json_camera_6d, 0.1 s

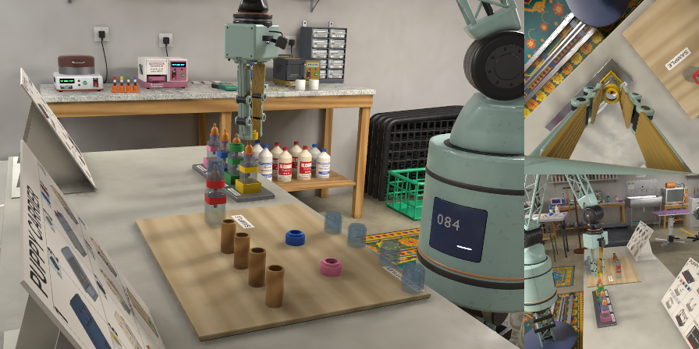R -28 -112 1349, -3 96 26, -47 22 -86, 36. Base. Camera 418, 3 -96 -26
{"arm": {"position": [-0.028, -0.112, 1.349], "rotation": [0.883, 0.145, -0.447, -0.469, 0.220, -0.855], "gripper": 0.036}, "base": [0.000, 0.000, 0.000]}

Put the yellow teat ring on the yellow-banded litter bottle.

{"arm": {"position": [-0.030, -0.100, 1.353], "rotation": [0.882, 0.153, -0.445, -0.470, 0.224, -0.854], "gripper": 0.034}, "base": [0.000, 0.000, 0.000]}
